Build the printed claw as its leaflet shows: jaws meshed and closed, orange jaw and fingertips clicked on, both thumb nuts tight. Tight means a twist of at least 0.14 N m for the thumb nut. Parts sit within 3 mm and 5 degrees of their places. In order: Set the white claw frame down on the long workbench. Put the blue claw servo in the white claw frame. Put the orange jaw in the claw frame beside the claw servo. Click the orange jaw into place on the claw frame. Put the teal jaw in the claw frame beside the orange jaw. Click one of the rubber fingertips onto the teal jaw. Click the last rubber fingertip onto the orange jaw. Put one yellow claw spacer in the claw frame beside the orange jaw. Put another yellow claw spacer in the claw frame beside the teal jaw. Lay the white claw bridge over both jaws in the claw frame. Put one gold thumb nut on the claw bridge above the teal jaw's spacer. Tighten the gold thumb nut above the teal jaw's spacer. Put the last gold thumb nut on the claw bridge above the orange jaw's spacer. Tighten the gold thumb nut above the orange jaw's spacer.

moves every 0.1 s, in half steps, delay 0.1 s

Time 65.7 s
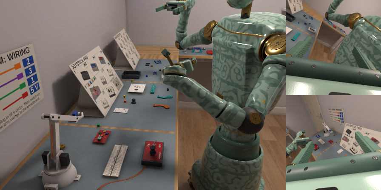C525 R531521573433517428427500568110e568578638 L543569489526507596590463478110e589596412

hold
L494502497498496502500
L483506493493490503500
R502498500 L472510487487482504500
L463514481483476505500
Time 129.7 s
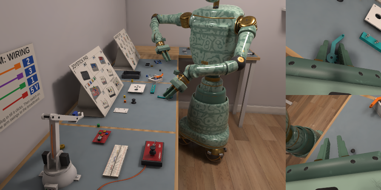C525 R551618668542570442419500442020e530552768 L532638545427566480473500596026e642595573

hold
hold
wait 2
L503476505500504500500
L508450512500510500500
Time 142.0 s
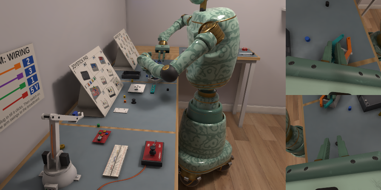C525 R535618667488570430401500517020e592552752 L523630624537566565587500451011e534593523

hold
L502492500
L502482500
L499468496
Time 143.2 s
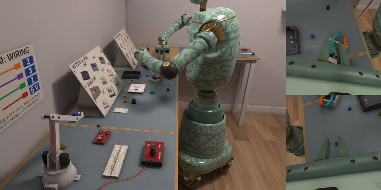C525 R535618667488570430401500517020e592552752 L519620617537566565587500451019e533587518

hold
hold
L502500500
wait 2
R502502502500500500510
R503516515504500499500
R505532527508498499500
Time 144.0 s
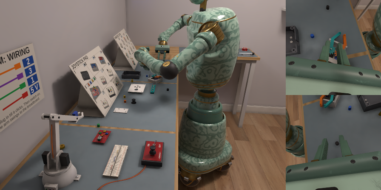C525 R536619668488570430401500517030e592552752 L519620617537566565587500451019e533587518

R508540534510498500500
R506538534511500498500
R505522519
hold
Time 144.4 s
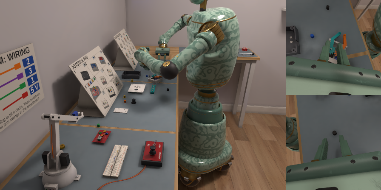C525 R537627674489575435401500517030e593553752 L519620617537566565587500451019e533587518

hold
R500500500
R499500496
R492506468502498500500
R486512443
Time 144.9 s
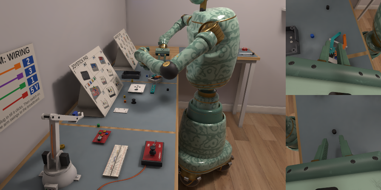C525 R536627674489575435401500517030e592553752 L519620617537566565587500451019e533587518

R489520449
R495524473
R498522489
R501520496
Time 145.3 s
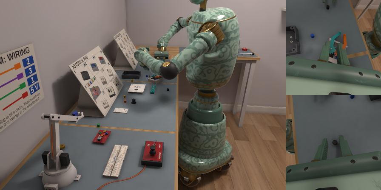C525 R534631665490576436401500516030e583559750 L519620617537566565587500451019e533587518

R502516498
R500510500
R500506500
hold
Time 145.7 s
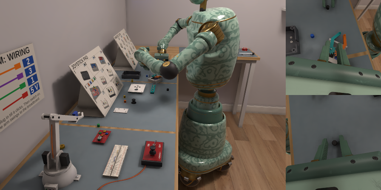C525 R534635664490576436401500516030e581561750 L519620617537566565587500451019e533587518

hold
R500500500500500500470
hold
hold
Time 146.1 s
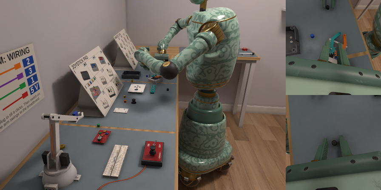C525 R534636664490576436401500516029e581561750 L519620617537566565587500451019e533587518

R502498500
hold
hold
hold
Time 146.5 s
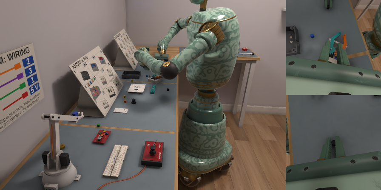C525 R534635664490576436401500516011e581561750 L519620617537566565587500451019e533587518

R499478494500498500500 L498500487500492502493
R498456479500496500500 L496500477497484504500
R496456446500492500500 L494498466495476503500
R495466418500488500500 L491500460493470503500
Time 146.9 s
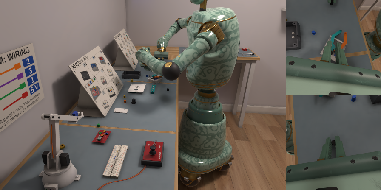C525 R534630661491576436401500514011e581560750 L518620614531568567591500458012e535587514

R493470405500486500500e414526468 L490502464494472501500
R491470403498486500500e406524456 L493500472496478501500
R493472403498484500500e408524449 L497500485
R493472407500486502500e413520443
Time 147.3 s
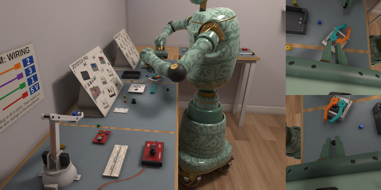C525 R532623640498576435400500503011e563565743 L516620606517571569597500476012e541586506

R494478424500490502500 L500500500500500500500
R496482442498492500500
R499488469 L502498500
R499496492500498500500
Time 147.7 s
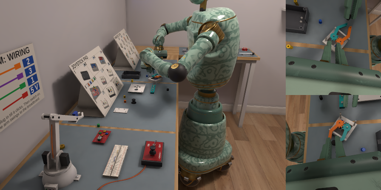C525 R531619625503576435400500495011e547569732 L516620606517571569597500476012e542586505

R500500500
hold
R502500500 L501500504
R507510505 L508504534
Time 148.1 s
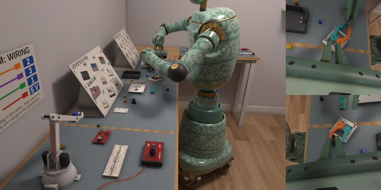C525 R531619625503576435400500495011e546569731 L516620606517571569597500476012e542585505

R511520508 L515510564500498500500
R507520507500498500500 L514516557
R504512503 L510518532
R502506498 L506520513
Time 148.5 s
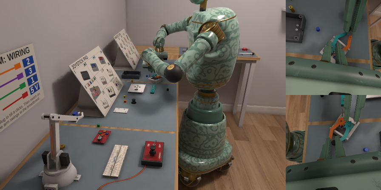C525 R532622626504576435400500494012e548570732 L519623617517571569597500477012e539589512

L503520505
L502514502
R500500500 L500510502
R500500500 L500506500
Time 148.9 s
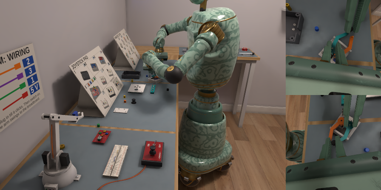C525 R532623626504576435400500494012e548571732 L519627618516571569597500477012e539591514

hold
hold
L500500500
hold
L502500500
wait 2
L500502500
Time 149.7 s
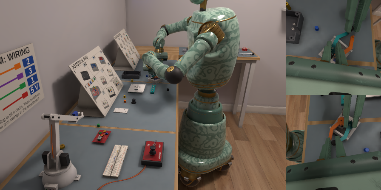C525 R532623626504576435400500494013e548571732 L519628618516571569597500477012e539592514

L500508500
L502512500
L502514498
L502518498
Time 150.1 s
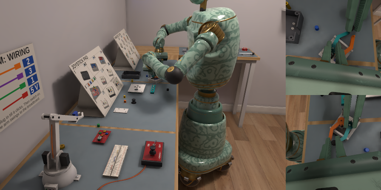C525 R532623626504576435400500494013e548571732 L519628618516570569597501477012e539592514

hold
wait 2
L500520500
R498502500
R498504498
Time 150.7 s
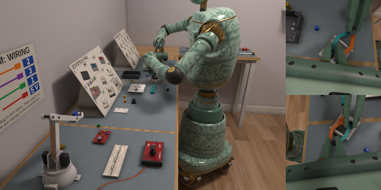C525 R532623626504576435400500494013e548571732 L519628619516569570597501477012e540592514

R498504498
R500504500
R500506500 L502518498
R500506500
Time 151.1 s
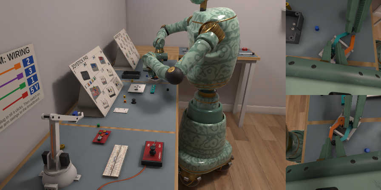C525 R532624626504576435400500494013e547572731 L519628619516569570597501477012e540592514

R500504500
R500500500
hold
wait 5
R500506500
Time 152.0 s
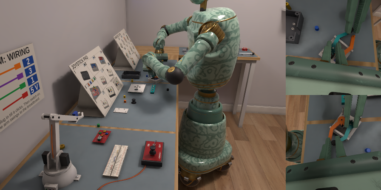C525 R532625626504576435400500494013e548572731 L519628618516569570597501477012e540592514

R500512500
R500514500
R500512500
R500512500
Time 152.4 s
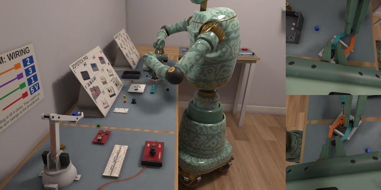C525 R532626625504576435400499494013e548573731 L519628619516569570597501477012e540592514

hold
hold
R500510500
R500510500
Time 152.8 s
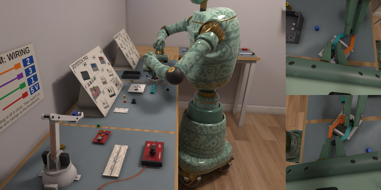C525 R532627625504576435400499494013e548573731 L519628618516569570597501477012e540592514

hold
R500510500
L500520498
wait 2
R500504500
R498498500502500500510
R498498500500500500508
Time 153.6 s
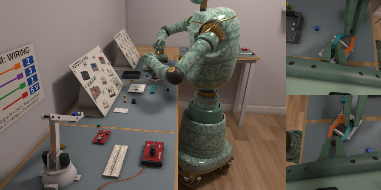C525 R532627625504576435400499494013e548573731 L519628618516569570597501477012e540592514

hold
hold
R500498500 L502516500
R500490500 L502500500
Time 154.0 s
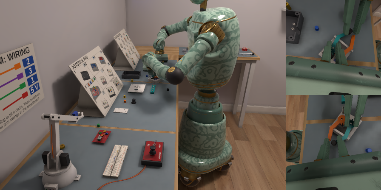C525 R532626625504576435400499494021e548573731 L519628618516569570597501477012e540592514

R498480500 L502478500
R499472504 L501460496
R500468512 L498456487
R498474532 L494468468
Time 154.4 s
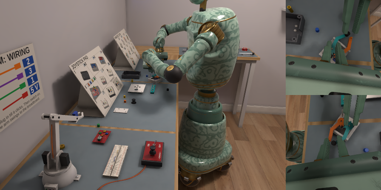C525 R532622626504576435400499494021e548571732 L519623618516571569597500477012e538590514

R498484546 L490484453
R500494533 L494492468
hold
hold
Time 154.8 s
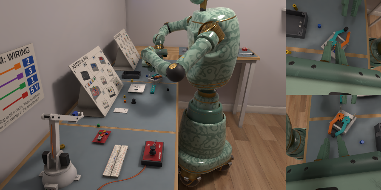C525 R532618633503576435400499494021e554567737 L517619611516571569597500477012e540586508

R500500500 L500502500
hold
hold
R504494476502496500509 L500488476
R507490450502492500500 L501476449
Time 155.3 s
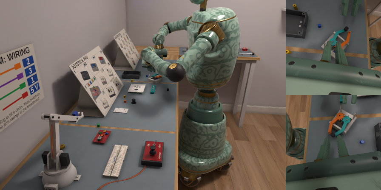C525 R532618633504576435400499494021e554567737 L517619611516571569597500477012e540586508

R512494425502488500500 L500468425
R515502409504486501500 L500462413
R516508403504484501500e424516407 L501456405
R516512401502484500500e432514402 L499456404
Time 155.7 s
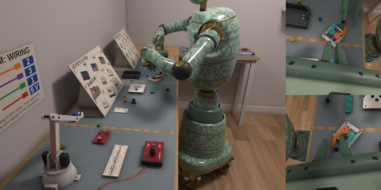C525 R534618618509577437401499485030e540570725 L517613596516571569597500477012e547579497

R516514403502484500500 L499456404
R515516405504484501500 L499454404
R515522407504486503500 L501456405
R515528409502486502500 L501458407
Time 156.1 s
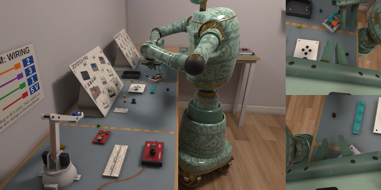C525 R537621597517579441404500473030e527574702 L516603574516571569597501477012e558568485

R511528429502488500500 L500464423
R507524448502490500500 L499472441
R505514474 L499484469
R501504494
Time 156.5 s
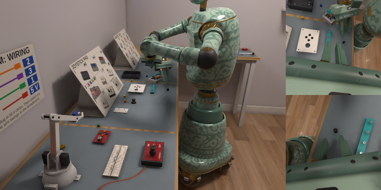C525 R539627580522580445407501464030e523577684 L516595557516571569597501477012e568560479

hold
L500500500
R503500496
R506506477
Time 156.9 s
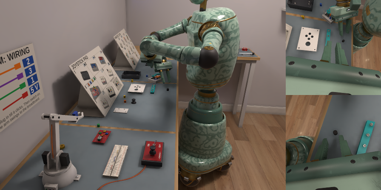C525 R539627580522580444407500463030e523577683 L516594556516571569597500477012e568560479

R508512457498498502500
R507518461
R504524478
R502524490
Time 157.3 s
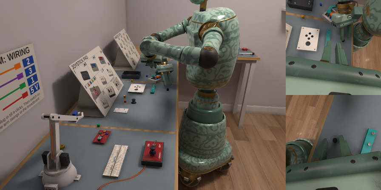C525 R541630572522580444407500462030e523580676 L516595556516571569597500477012e568560479

R503520496
R502516500
R502510500 L502500500
R500506500
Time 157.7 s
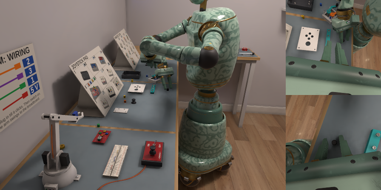C525 R541635571522580444407500463030e525582674 L516594556516571569597500477012e568560479

hold
hold
R500500502500500500470
hold
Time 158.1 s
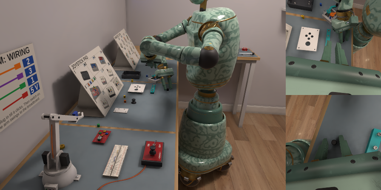C525 R541635571522580444407500463030e525583674 L516595556516571569597500477012e568560479

hold
hold
hold
hold
R501476506 L503510519
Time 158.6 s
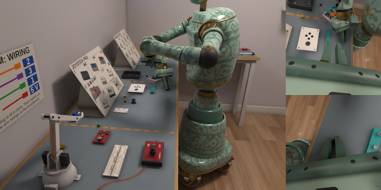C525 R541636571522580444407500463011e525583675 L516595556516571569597500477012e568560479

R499452516500502500500 L507522540
R496446544500504500500 L509532561
R493450572 L511540573
R492460590500504500500 L512544579500498500500
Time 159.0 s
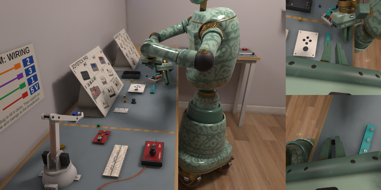C525 R540626578520580443406499465011e523578680 L517600566517571569597500477012e565563481

R493470596500504498500 L512544581
R492476598500504498500 L512544579
R490480598500504500500 L512544579
R490484600500504500500 L514544580
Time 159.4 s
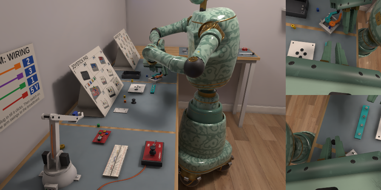C525 R538620599518580442405499468011e526573701 L520611583516571569597500477012e557573487

R491488596500504498500 L513542576
R493498582500504498500 L511536563
R497506560 L506524546
R498506532 L504512523500498502500
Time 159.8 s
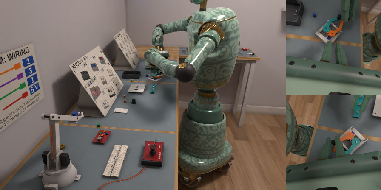C525 R536618619517579441404499471011e536568721 L523619599516571569597500477012e549583497

R500502510502500500500 L501504506
hold
hold
R501502506 L506504536
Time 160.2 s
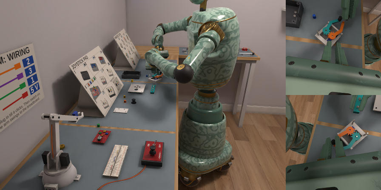C525 R536619621517580442404499471011e539568725 L523620601515571569598500478012e548584499

R500506510 L510510567500502500500
R502514511 L509516561
R501518506 L506520536
R502516502 L503520515500500500500
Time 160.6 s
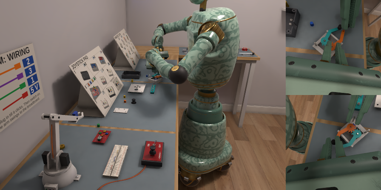C525 R536621623517580442404499471011e540568726 L524623612516571569597500477012e543589506

R502510500 L501518506
R500506500500502500500 L500514502
R500504500 L502510500
L502506500
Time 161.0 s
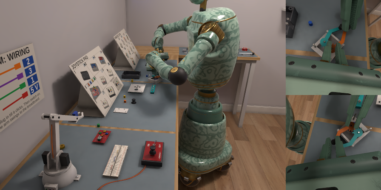C525 R536623623517580442404499472012e541570726 L524627613516571569597500477012e543591509

L500504500
hold
hold
hold
L502502500
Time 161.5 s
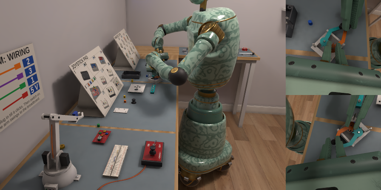C525 R536623623516580442404499472012e541570726 L524628613516571569597500477012e543591509

L502508500
L500512500
L500512498
L500516498
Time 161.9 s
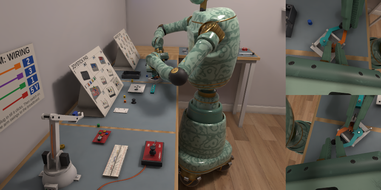C525 R536623623516580442404499472013e541570726 L525628613516570569597500477012e544592509

L500518498
hold
hold
hold
R498502500 L500520500
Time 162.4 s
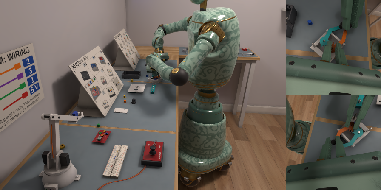C525 R536624623516580442404499472013e541570726 L525628613516570570597501477012e544592508

hold
R498504498
R500506500
R500506500 L500518498
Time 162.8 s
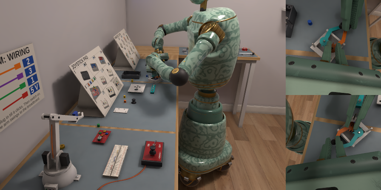C525 R536624623516580442404499472013e541570726 L525628613516570570597500477012e544592509

R500504500
R500504500
R500506500
R500508500
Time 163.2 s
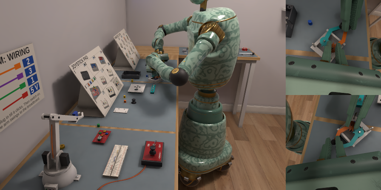C525 R536625623516579442404499472013e541571726 L524628613516570570597501477012e544592508

R500498500
hold
hold
hold
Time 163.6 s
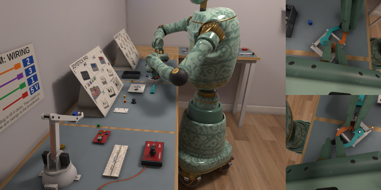C525 R536625623516580442404499472013e541571726 L524628613516570570597501477012e544592508

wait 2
R500502500
R500508500
R500512500
R500512500
hold
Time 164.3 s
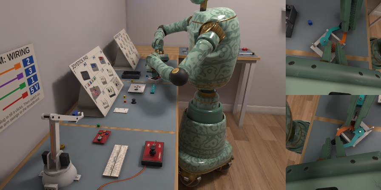C525 R536626623516579441404499472013e541571726 L525628613516570570597501477012e544592508

R500510500
hold
R500510500
R500512500
hold
